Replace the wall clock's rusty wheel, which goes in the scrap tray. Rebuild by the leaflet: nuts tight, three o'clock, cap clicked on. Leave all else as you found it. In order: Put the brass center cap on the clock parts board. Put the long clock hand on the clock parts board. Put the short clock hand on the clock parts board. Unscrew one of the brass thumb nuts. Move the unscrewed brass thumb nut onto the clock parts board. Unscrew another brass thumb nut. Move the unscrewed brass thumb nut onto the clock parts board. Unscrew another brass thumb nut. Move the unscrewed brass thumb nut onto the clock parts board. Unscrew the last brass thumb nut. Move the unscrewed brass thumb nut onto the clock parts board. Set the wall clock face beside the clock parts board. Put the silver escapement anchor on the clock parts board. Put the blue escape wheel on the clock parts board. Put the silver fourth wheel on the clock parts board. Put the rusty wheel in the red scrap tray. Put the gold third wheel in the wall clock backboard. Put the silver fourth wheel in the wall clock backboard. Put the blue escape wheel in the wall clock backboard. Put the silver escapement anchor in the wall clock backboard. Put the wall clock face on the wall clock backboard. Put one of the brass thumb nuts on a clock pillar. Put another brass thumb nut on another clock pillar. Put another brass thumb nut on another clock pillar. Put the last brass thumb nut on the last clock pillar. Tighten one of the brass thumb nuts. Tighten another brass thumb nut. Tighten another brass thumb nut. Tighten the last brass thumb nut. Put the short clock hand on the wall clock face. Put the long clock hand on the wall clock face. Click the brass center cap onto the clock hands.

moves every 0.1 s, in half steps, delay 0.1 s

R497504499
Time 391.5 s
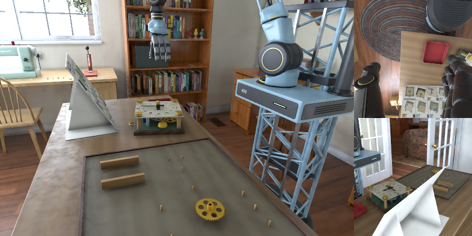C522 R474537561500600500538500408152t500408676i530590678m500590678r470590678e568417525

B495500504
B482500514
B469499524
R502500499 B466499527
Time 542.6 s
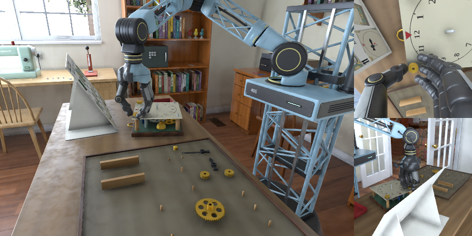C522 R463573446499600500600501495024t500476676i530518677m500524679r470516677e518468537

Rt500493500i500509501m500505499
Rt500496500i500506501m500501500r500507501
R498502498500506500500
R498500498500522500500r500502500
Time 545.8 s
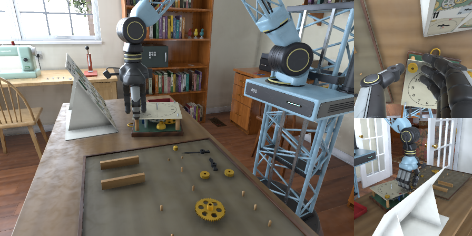C522 R463573446500600499488501599036t500469676i530528678m500529678r470528678e538432485

R496506498500548500500t500503499i500499499m500499499r500499500
R496504498500528500500t500506498i500497499m500497499r500498499
Rt500507498i500497499m500496499r500498499
Rt500507498
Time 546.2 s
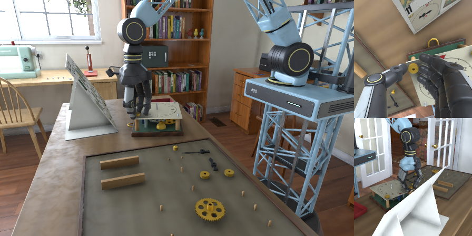C522 R463574446500600499526501597024t500476675i530522677m500524678r470523678e539432480

hold
Rm500494499r500498500
R498504500500498500500i500499500
R498504500500494500500
R498504500500484500500t500506498i500499500
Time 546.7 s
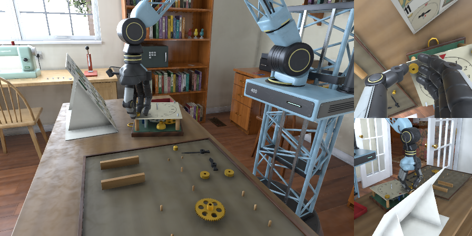C522 R463574446500600500526500597021t500478675i530518677m500523678r470519677e539432480

R498504500500466500500m500494498
R498504500500446500500
R498504500500422500500e514486543
R498504500500406500500
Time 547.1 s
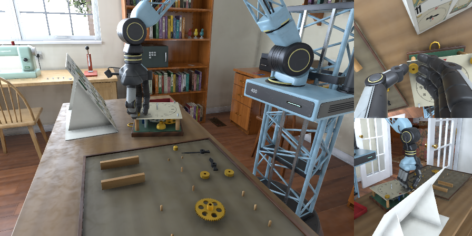C522 R463574446500600500504500600021t500478675i530518677m500522678r470519677e539432482

R498504502500396500500
R498504500500396500500
R496504500500396500500e507494556
R496504500500396498500
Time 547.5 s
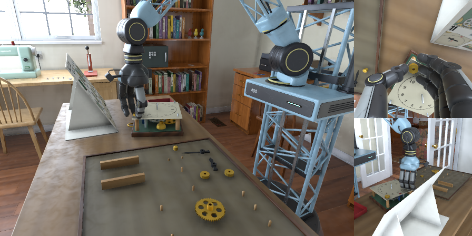C522 R463574446499600500440499580021t500478675i530517677m500522678r470519677e537434490

R496504502500394498500
R494504500498394500500
R494504502498396500500e507500558
R494504502500396500500
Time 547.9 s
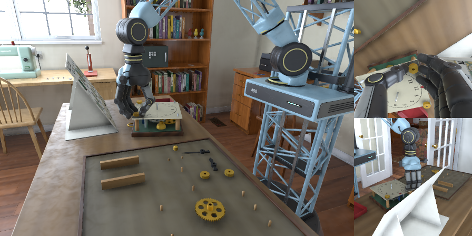C522 R463574446500600500402500518021t500478675i530517677m500522678r470518677e533437499

R494504500500394500500
R494504500500394500500e503506556
R494504500500396500500
R494504500500398500500
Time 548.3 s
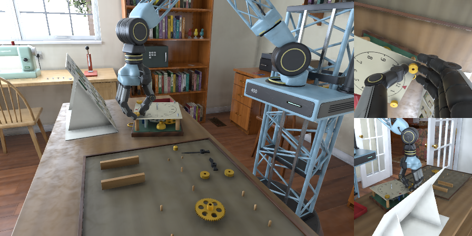C522 R463574446500600500415500447021t500478675i530517677m500522678r470518677e530441509

R494504498500398500500e501514556
R494504498500400498500
R494504498500400498500
R496504496500400500500e503518552
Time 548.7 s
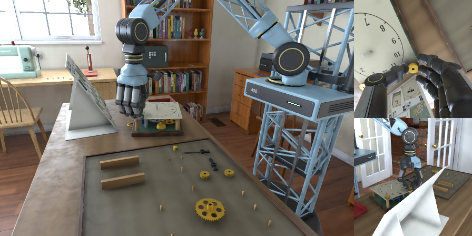C522 R463574447500600500470500405020t500478675i530517677m500522678r470518677e526447518

R496504498500400500500
R496506498500400500500
R496504496500402500500t500506499e501520550
R496504496500402500500
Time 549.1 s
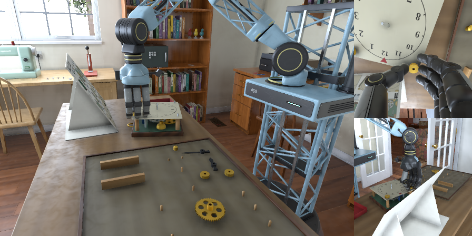C522 R463574447500600501539501408020t500478675i530517677m500523678r470518677e523455526

R496506498500404498500
R498506496500404500500i500499500m500493498r500499500e504524544
R498504496500408500500
R498506498500420500500
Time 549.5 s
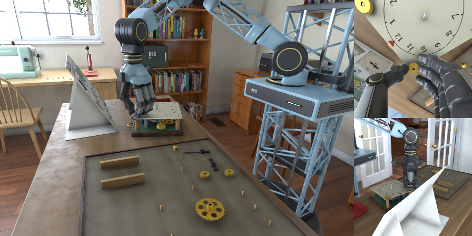C522 R463574446500600500588501453020t500479675i530517677m500523678r470518677e519463533

R498506496500440498500e506510532
R498504498500468498500
hold
R500504498500500500500
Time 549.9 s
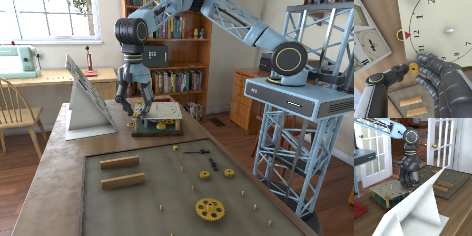C522 R463574446500600500600500495020t500479675i530517677m500523678r470518677e517468537

hold
hold
R498500498t500507498i500499500m500492498r500499500
R498492498
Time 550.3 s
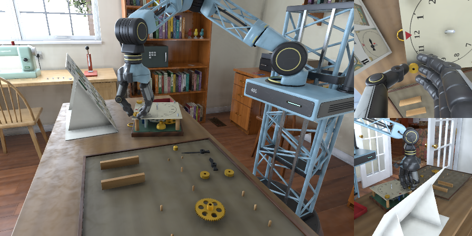C522 R463574446500600500600500495020t500479676i530517677m500523678r470518677e517468537

R498486498
R498480498i500499500m500491498r500499500
R498480498
R496478498t500507498m500490497r500499500
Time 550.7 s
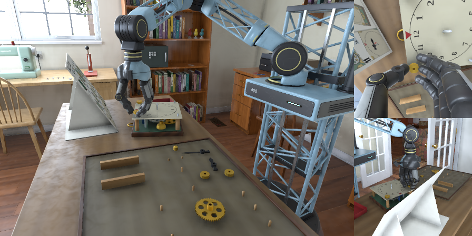C522 R463571446500600500600500495020t500480676i530516677m500523679r470517677e518467537

R498486498
R498494500
hold
hold
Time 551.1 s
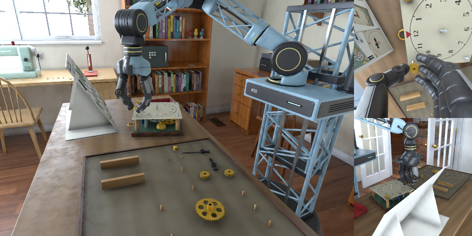C522 R463567446500600500600500495020t500480676i530515677m500524679r470516677e519465537

hold
R500488494500504500500
R509472484500510500500e528466508
R530472458500528500500e531452490
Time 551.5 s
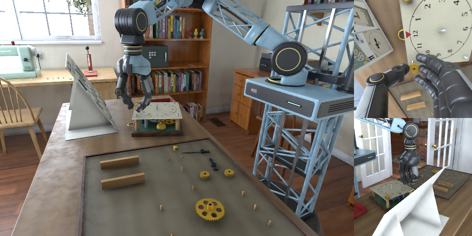C522 R463565446500600500600500493020t500480676i530515677m500524679r470516677e520464537

R550488433500544500500e530442468
R563498413498556500500e529436450
R569500410498560500500e531434444
R571502410498562498500e531436440
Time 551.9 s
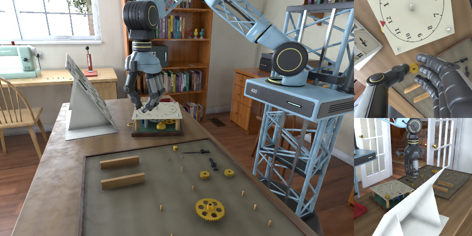C522 R474562432499600500593501462020t500480676i530515677m500524679r470516677e522457529

R571502408498562498500e534438436
R569502408498562498500e536440434
R569502410498562500500i500499500m500489497r500499500e538440432
R569502410498562498500
